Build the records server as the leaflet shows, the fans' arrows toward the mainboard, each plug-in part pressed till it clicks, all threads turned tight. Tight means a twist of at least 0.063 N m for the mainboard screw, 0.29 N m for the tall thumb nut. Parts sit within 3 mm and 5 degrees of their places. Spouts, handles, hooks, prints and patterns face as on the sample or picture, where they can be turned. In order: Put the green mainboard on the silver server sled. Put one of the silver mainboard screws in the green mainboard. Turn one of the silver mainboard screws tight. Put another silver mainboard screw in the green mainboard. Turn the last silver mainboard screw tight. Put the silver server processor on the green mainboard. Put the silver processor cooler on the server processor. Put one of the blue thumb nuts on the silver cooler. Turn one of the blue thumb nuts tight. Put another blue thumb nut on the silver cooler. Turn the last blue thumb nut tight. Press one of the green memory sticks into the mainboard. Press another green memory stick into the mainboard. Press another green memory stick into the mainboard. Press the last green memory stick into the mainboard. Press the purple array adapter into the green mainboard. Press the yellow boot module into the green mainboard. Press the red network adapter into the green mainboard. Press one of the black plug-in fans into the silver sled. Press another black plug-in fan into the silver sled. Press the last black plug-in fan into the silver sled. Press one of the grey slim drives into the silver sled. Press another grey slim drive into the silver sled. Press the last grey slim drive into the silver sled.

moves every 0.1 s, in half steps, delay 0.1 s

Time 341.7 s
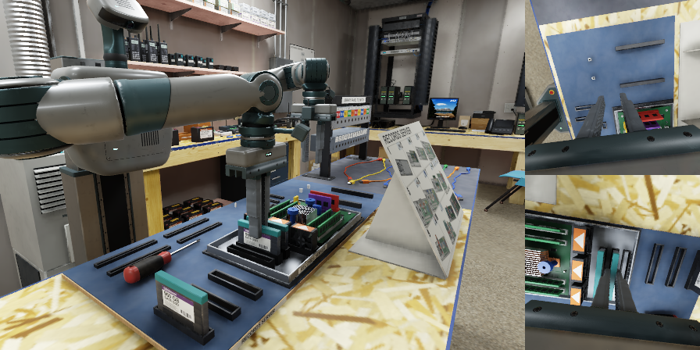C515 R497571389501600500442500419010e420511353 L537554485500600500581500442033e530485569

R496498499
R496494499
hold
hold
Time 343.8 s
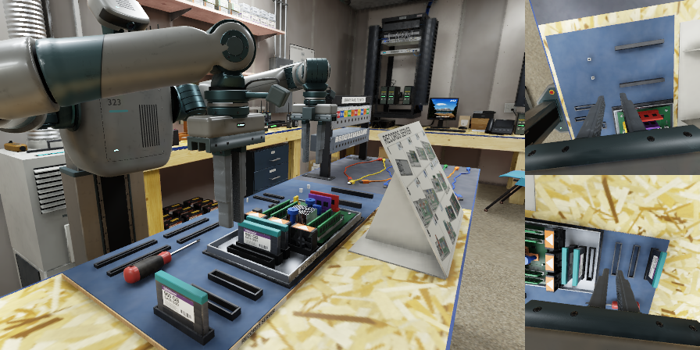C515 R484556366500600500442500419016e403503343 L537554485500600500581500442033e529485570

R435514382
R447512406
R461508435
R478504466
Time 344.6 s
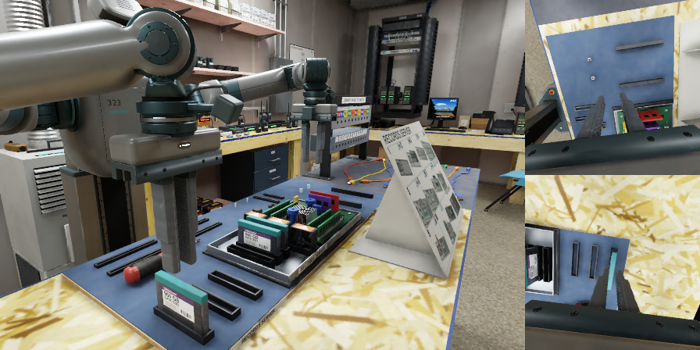C515 R471559341500600500442500419016e387505336 L537554485500600500581500442033e529485570

hold
hold
R500498503
hold
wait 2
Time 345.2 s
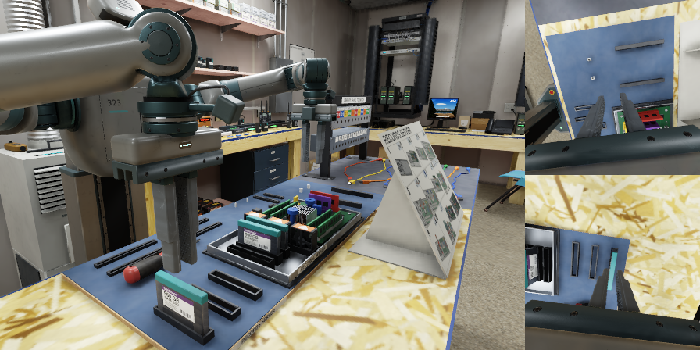C515 R472559341500600500442500419016e387505337 L537554485500600500581500442033e529485570

R493516504
R490534507
R490548507
R493550504
R496546504
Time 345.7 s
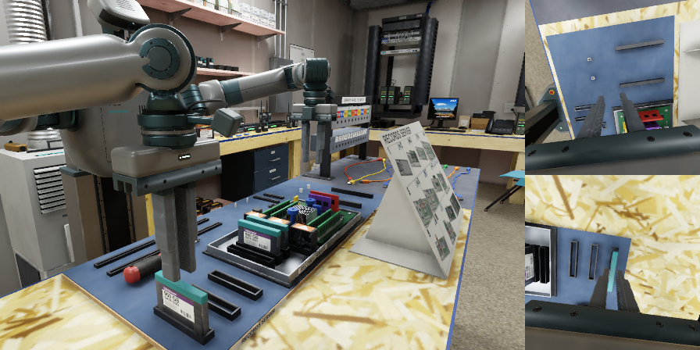C515 R471564342500600500442500419016e386508336 L537554485500600500581500442033e529485570

R496540501 L499498501
R497524500
hold
hold
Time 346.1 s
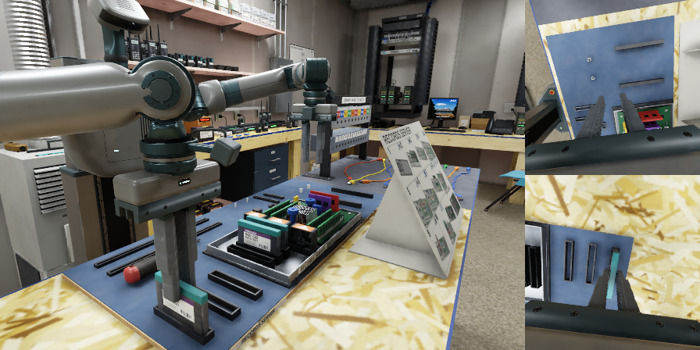C515 R470571342500600500442500419016e385512336 L537554485500600500581500442033e529485570

hold
R499498501500500500484
hold
hold
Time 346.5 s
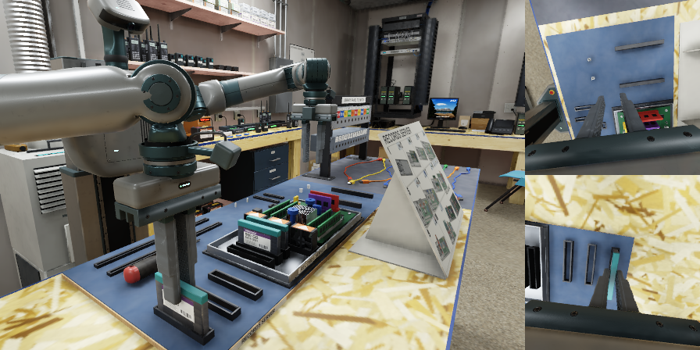C515 R470571342500600500442500419010e385512336 L537554485500600500581500442033e529485570

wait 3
R499496501
R497482500
R499464501
R501428507
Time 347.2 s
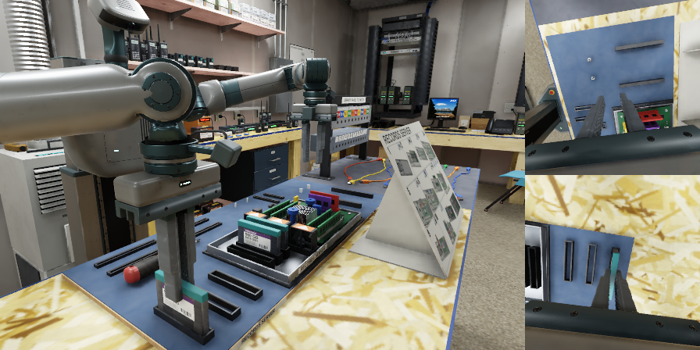C515 R470570342500600500442500419010e386512336 L537554485500600500581500442033e529485570

R507400518
R521392544
R536406574
R553440602501500501500e575448530
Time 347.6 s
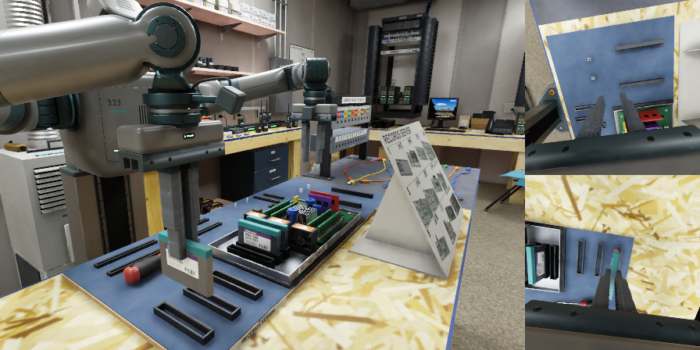C515 R473555347501600500442500419010e388505337 L537554485500600500581500442033e529485570

R564468619e584450538
R568490629
R568500629
R561520619
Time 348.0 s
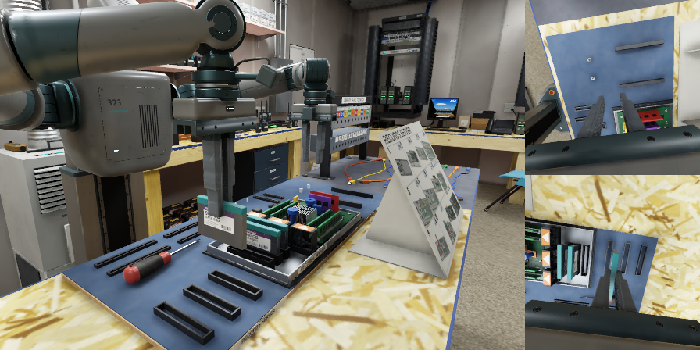C515 R484550367499600500442500419010e401497343 L537554485500600500581500442033e529485570

R553538602
R535550570
R517546537
R503530514
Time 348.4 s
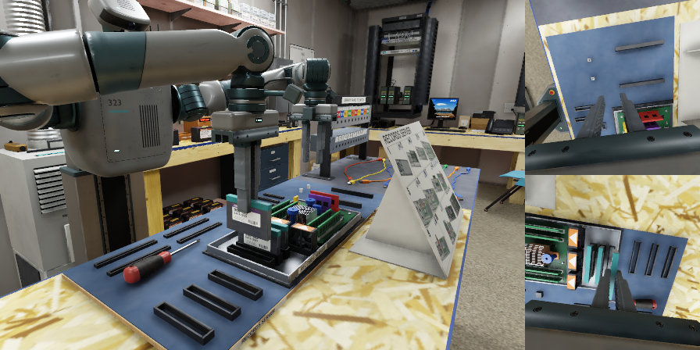C515 R492556383499600500442500419010e414498349 L537554485500600500581500442033e529485570

R497514503
hold
hold
R497512500
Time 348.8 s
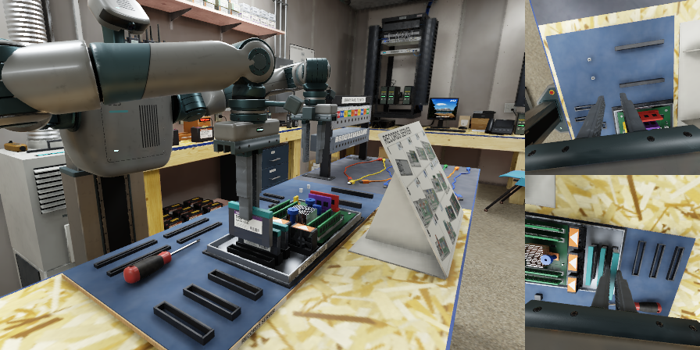C515 R493559384500600500442500419010e415501350 L537554485500600500581500442033e529485570

R497526500
R496536499
R497538500
R497534500
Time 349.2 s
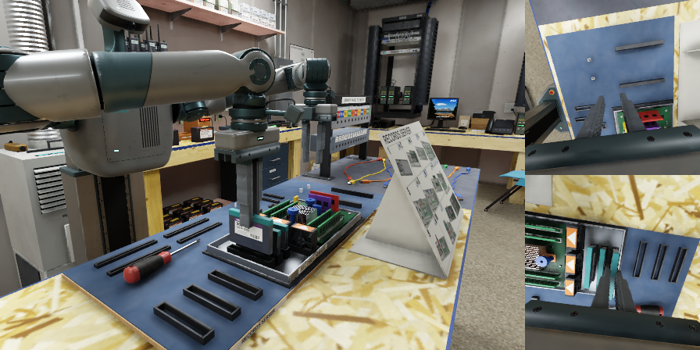C515 R493563384500600500442500419010e415503350 L537554485500600500581500442033e529485570

R497530500499500499500
R497526500
R497526500
R497528500
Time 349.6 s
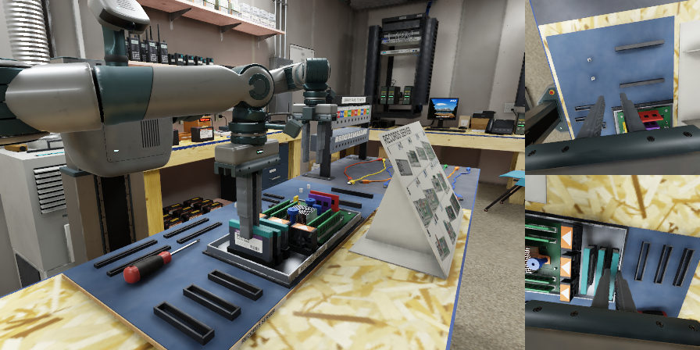C515 R493569384500600500442500419010e415506349 L537554485500600500581500442033e529485570

R497528500
R497532500
R497540500
R499542499
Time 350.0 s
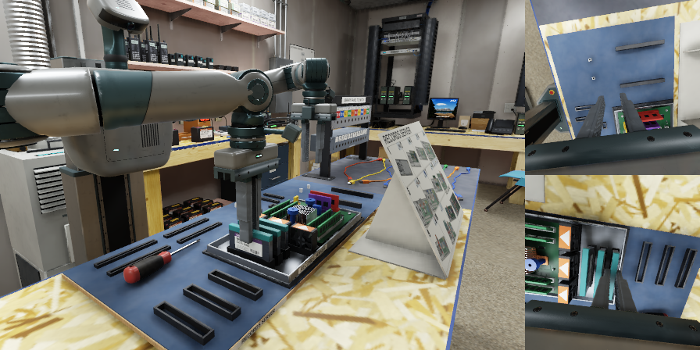C515 R493570384501600499442500419010e415508349 L537554485500600500581500442033e529485570

hold
hold
R497522500
R497506500
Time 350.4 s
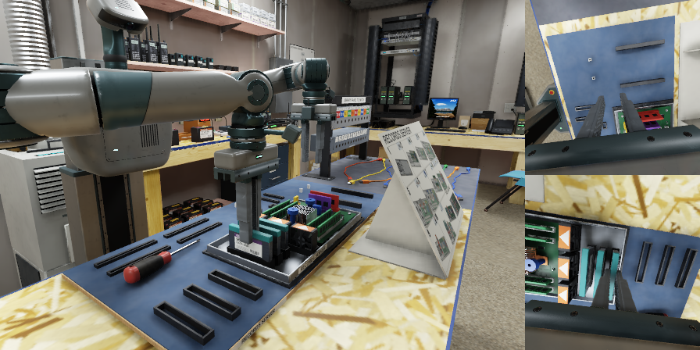C515 R493571384501600500442500419010e415508349 L537554485500600500581500442033e530485569

R497500500
R497496500
R497494500
hold
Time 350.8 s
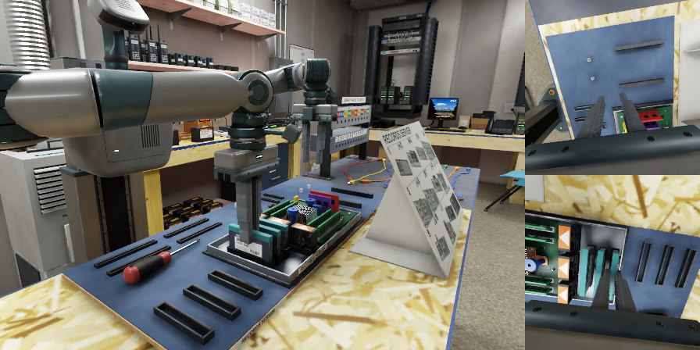C515 R493571384501600500442500419010e415508349 L537554485500600500581500442033e530485570

hold
R499496501501500501510
R499498501501500501506
hold
R497498500
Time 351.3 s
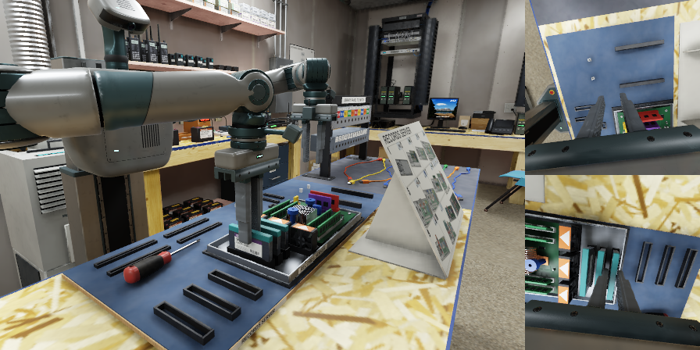C515 R493570384500600500442500419016e415508349 L537554485500600500581500442033e529485570

R496488499
R496476499
R497458500
R497444500
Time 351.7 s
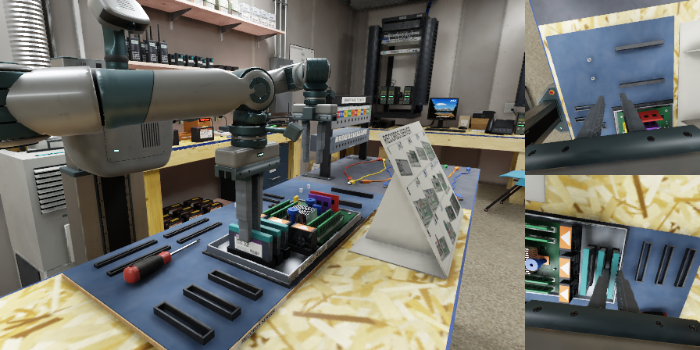C515 R493568384500600500442500419016e415506349 L537554485500600500581500442033e529485570

R497444500
R497456500
R497474500
hold
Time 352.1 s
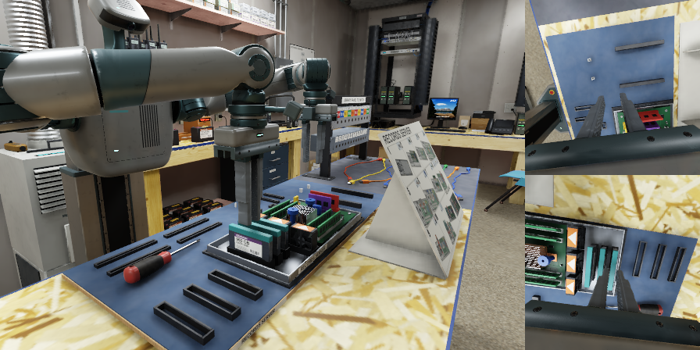C515 R493560384500600500442500419016e415502350 L537554485500600500581500442033e529485570

hold
hold
R489492489500500500540 L497498500500500500540
R478486474500500500540 L497498500500500500540
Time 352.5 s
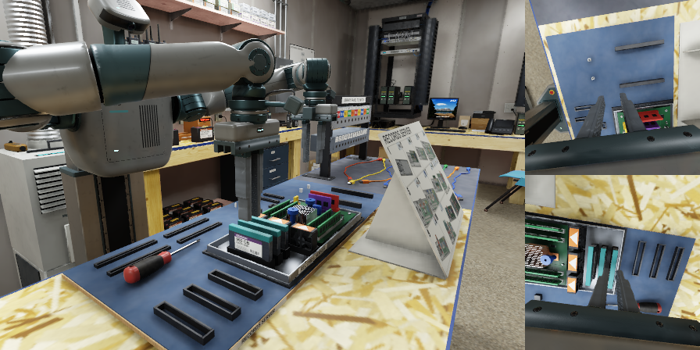C515 R492559384500600500442500419025e415501350 L537554485500600500581500442045e529485570

R460472447500500500540 L497498500500500500540
R443462424500500500540e437478467 L496498499500500500527
R433452409499500499535
R430452409
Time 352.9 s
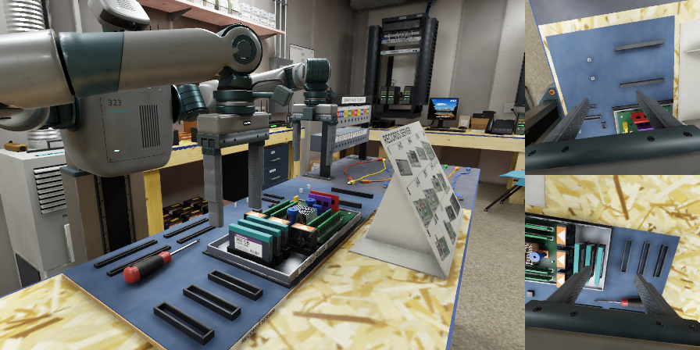C515 R486555374500600500442500419100e409500346 L537554485500600500581500442100e529485570

R441460426500500500500
R458472446
R476484470 L499498501
hold
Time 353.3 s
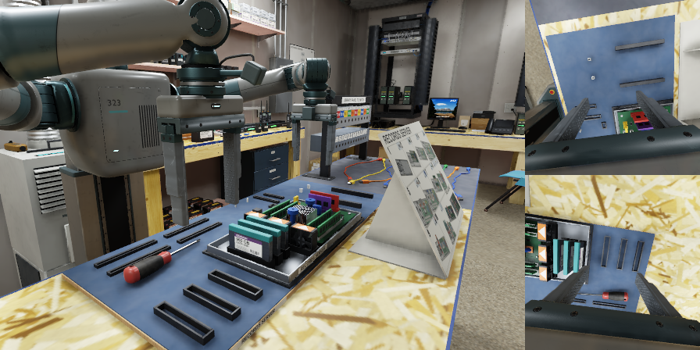C515 R477548362500600500442500419100e397496341 L537554485500600500581500442100e529485570

hold
hold
hold
hold
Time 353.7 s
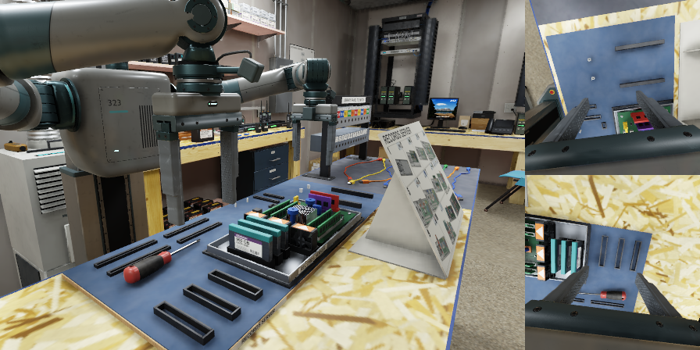C515 R477548361500600500442500419100e395496340 L537554485500600500581500442100e529485570

hold
hold
hold
hold
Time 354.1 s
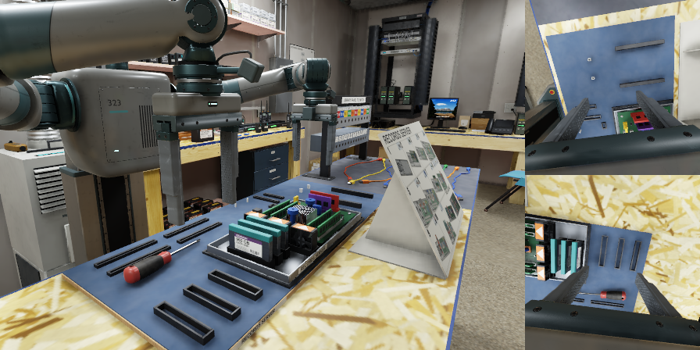C515 R477548361500600500442500419100e395496340 L537554485500600500581500442100e529485570

done
